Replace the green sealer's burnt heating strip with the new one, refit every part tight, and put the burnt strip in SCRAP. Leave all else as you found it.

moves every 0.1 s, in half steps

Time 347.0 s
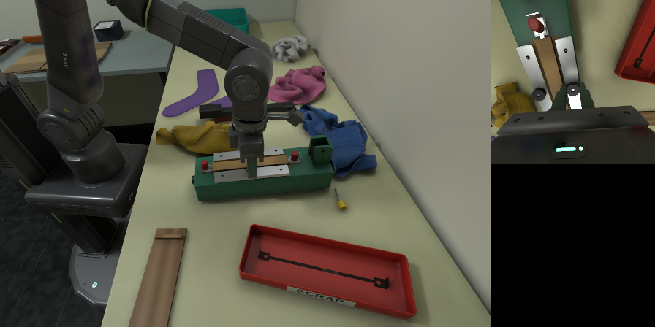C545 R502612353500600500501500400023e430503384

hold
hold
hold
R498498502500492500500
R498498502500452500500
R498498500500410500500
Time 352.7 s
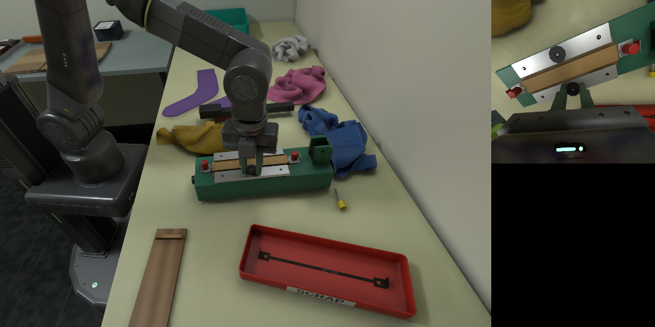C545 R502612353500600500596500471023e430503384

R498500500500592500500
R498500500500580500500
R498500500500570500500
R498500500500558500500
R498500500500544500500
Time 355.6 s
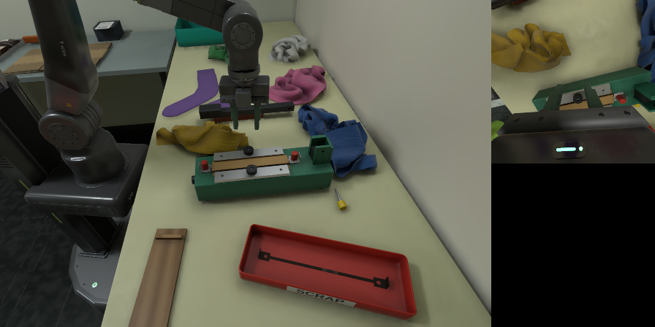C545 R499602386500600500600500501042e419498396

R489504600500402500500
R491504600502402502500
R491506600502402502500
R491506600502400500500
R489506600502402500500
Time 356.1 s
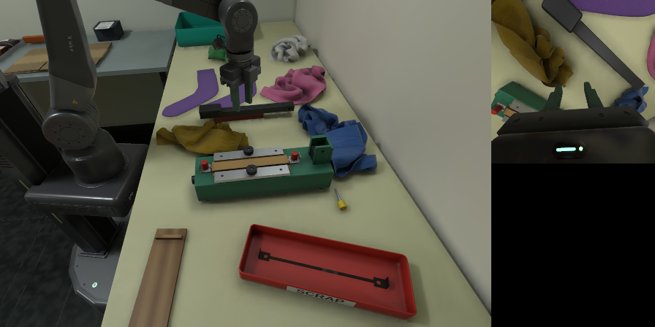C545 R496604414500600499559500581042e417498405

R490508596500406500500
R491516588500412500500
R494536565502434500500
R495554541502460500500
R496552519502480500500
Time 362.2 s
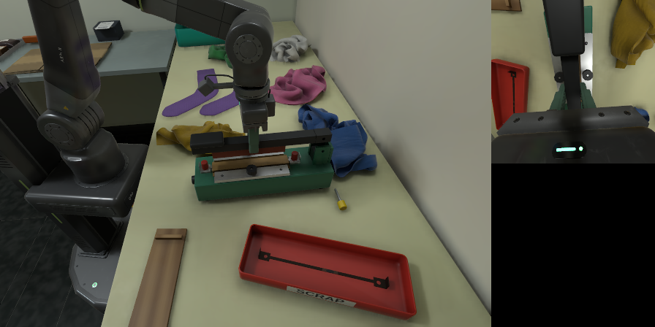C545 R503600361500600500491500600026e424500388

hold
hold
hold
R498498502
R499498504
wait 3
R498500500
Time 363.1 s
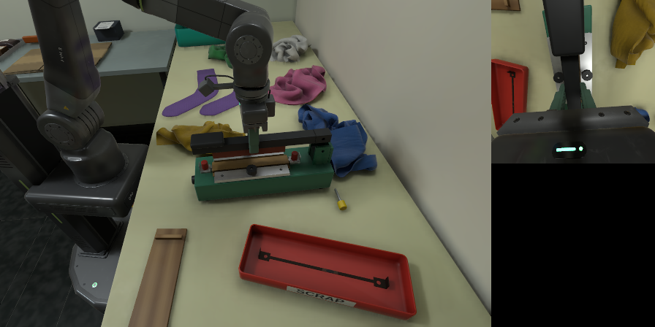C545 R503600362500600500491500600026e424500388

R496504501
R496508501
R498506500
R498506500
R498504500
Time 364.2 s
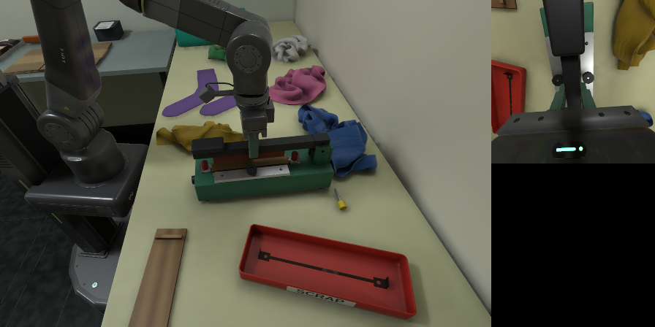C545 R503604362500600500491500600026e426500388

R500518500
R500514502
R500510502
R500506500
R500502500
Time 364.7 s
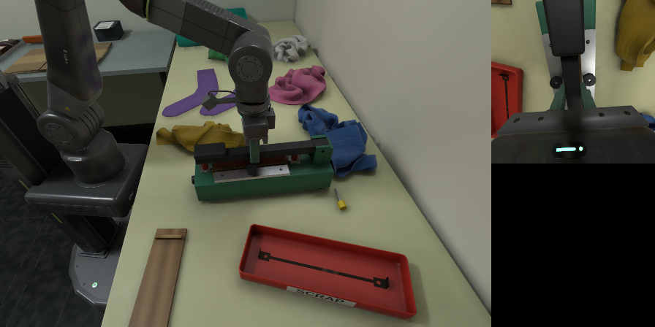C545 R503608362500600500491500600026e428501388

hold
hold
R498500500500500500512
hold
hold
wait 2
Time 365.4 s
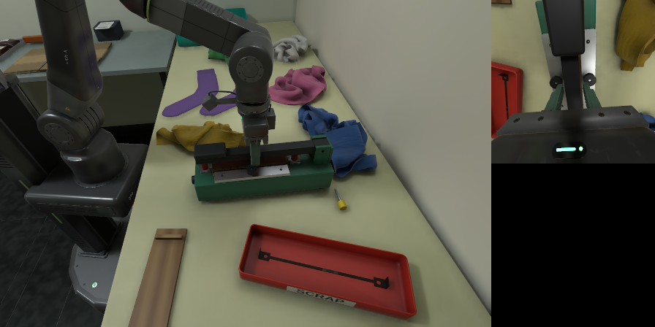C545 R503608362500600500491500600038e428502388

hold
R498482500
R500462500500500500496
R502438500500504500500
R511430494500512500500
R538452483500536500500
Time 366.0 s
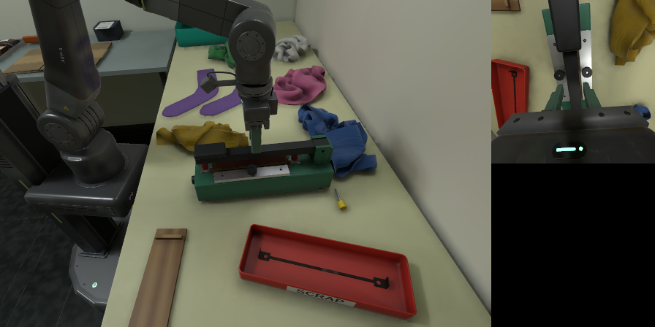C545 R505597361500600500495500600038e424500388

R567488469500560500500
R587510458500578500500
R595514455500586498500
R597516455500590498500
R597516455500590500500
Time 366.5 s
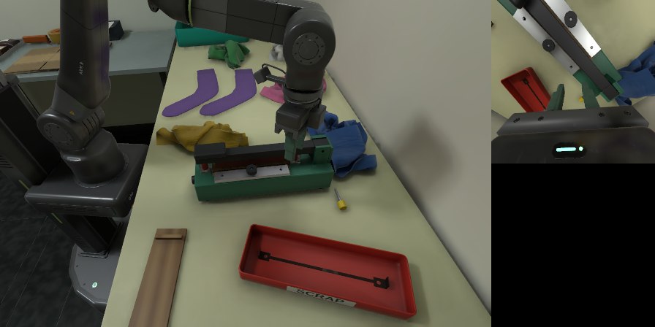C545 R528597351500600500562500579034e445512382

R595520457500590500500
R591528458500586498500
R576544464500572498500
R559560472500556498500
R542574482498540498500
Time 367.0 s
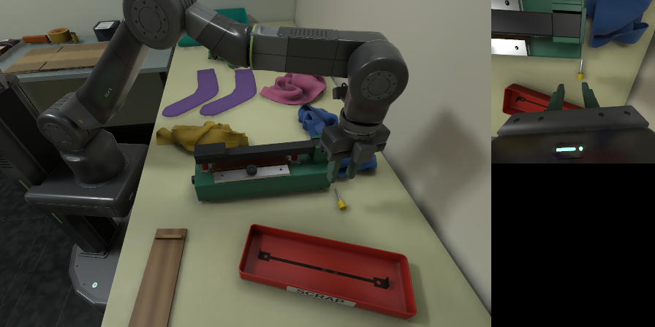C545 R550608340499600500598501519034e466533375

R527580488498524498500
R511568494500512498500
R502546498
R498520500
R498506502500500500500
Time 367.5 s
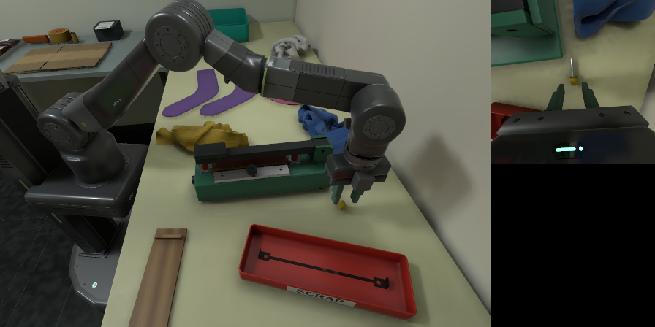C545 R554623339500600500600500507034e471541374

hold
hold
R498512500
R498528500
R498534500
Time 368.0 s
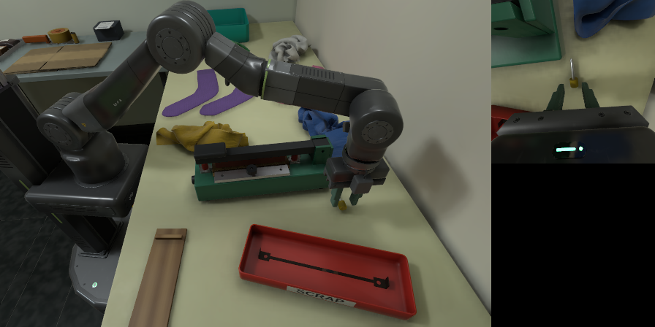C545 R554627339500600500600500507034e472542374

R500528500
R498516500
hold
hold
R498498502500500500466
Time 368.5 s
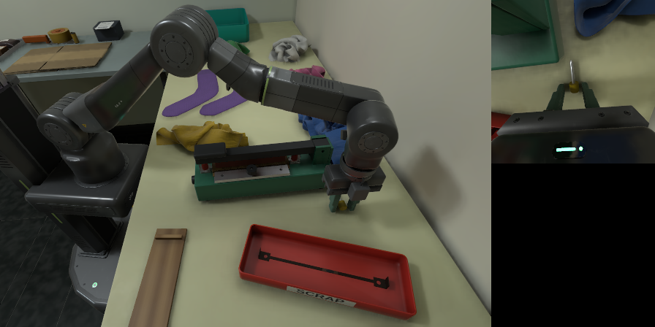C545 R554631339500600500600500507034e473544373

hold
hold
hold
hold
hold
R498482500
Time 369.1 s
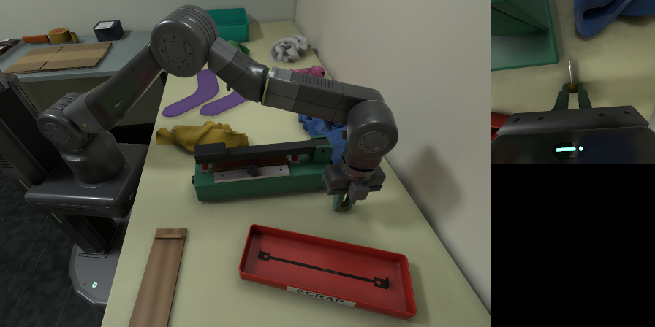C545 R554631339500600500600500507016e473544373

R498464500
R498438500
R498418500
R495408505
R489416509
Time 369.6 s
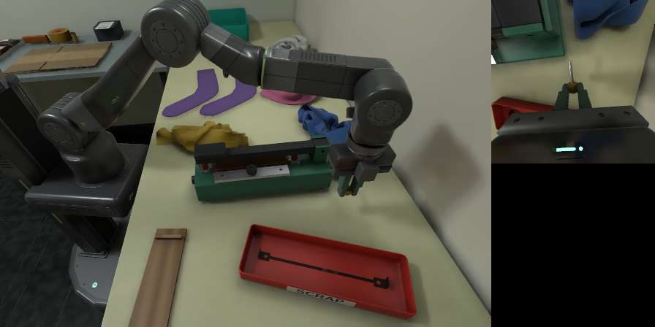C545 R554614339500600500600500507016e469538374

R474442520498498500500
R459470530496496501500
R460488532498496500500
R469496524498496500500
R481500513
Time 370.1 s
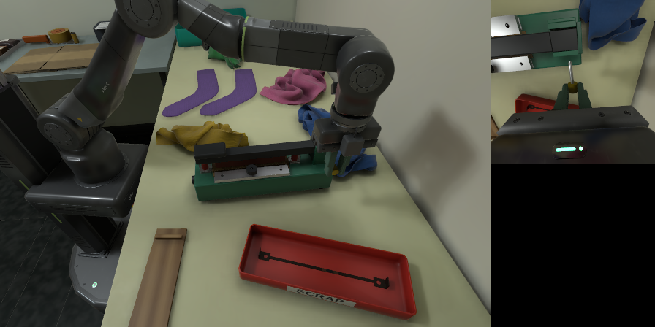C545 R546606345500600498600500509016e461527379

hold
hold
hold
R497498506
R498498512
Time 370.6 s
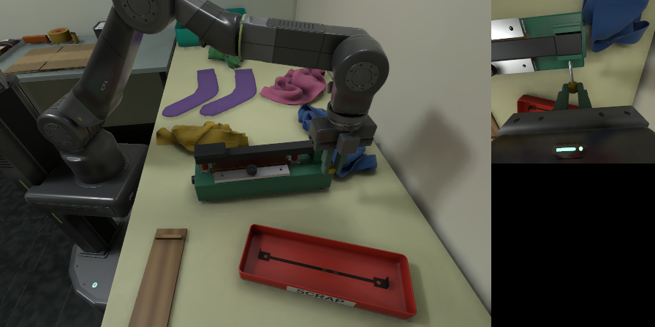C545 R545606347500600498600500510016e460526379

R498498514
R498498512
R497498508
hold
hold
R497500510
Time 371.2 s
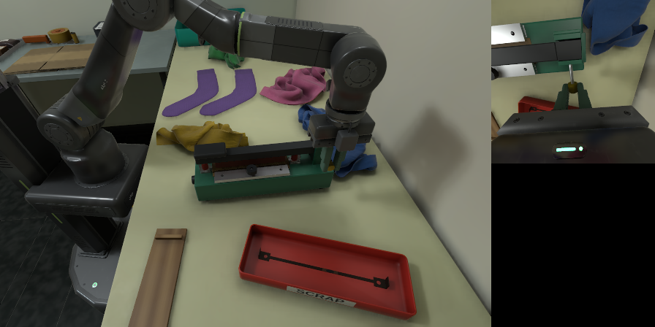C545 R545606348500600497600500509016e460525380

R496500517
R497500521
R495500525
R496500529
R496500531
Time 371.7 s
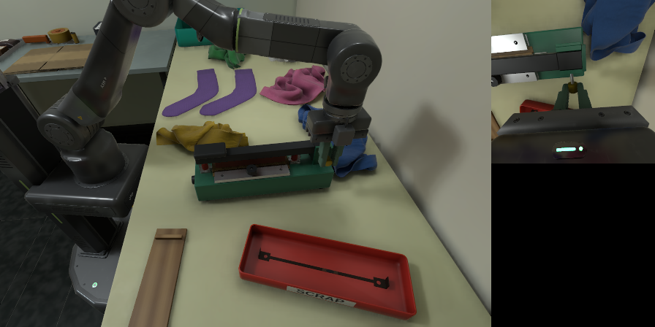C545 R544606352500600497600500509016e459524383

R495500525
R496500519
R496500517502500500500
R496500517
R496500515
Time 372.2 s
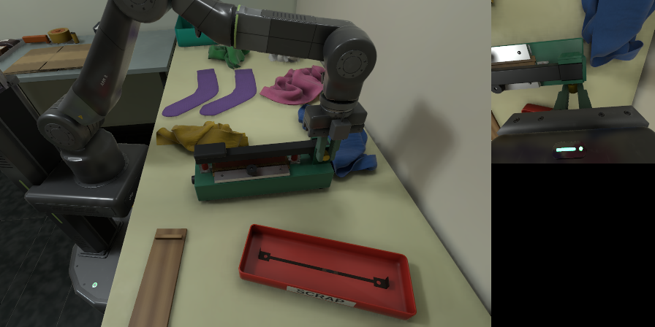C545 R544606356500600498600500509016e458523384

R498498514
hold
hold
R499498504
R498498502502500500518
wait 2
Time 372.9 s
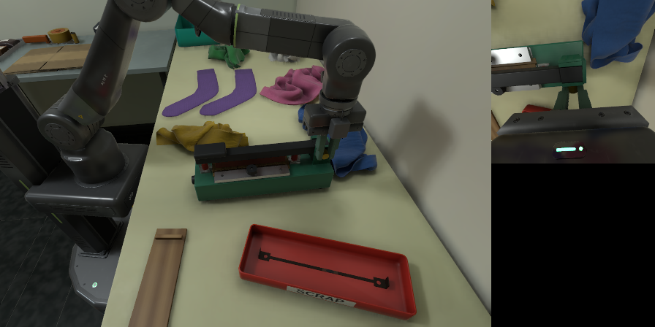C545 R544606357500600498600500509020e458523385

R498498502500500500500
hold
hold
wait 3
R498482500
R496460503500500500540
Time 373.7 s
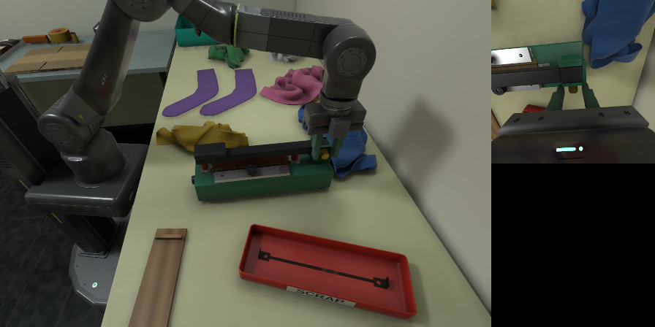C545 R544605358500600498600500509034e458522385

R489434508500500500540
R478416515502500500540
R463410523502500500540
R454420530502500500540
R459440528
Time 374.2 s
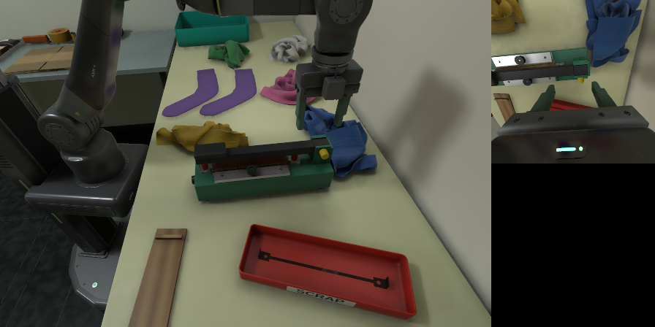C545 R537584362500600499600500509074e448514387

R470460518
R485482508
R494494503
hold
hold
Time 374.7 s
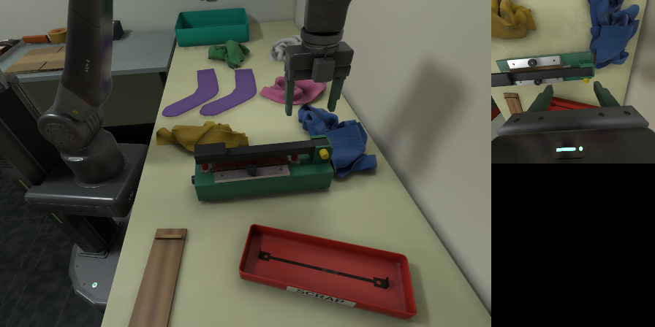C545 R533579365500600499600500509080e444510389

hold
hold
hold
hold
hold
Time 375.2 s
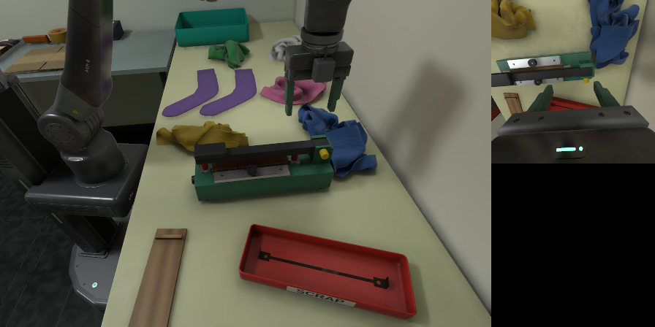C545 R533579365500600499600500509080e444511389

done
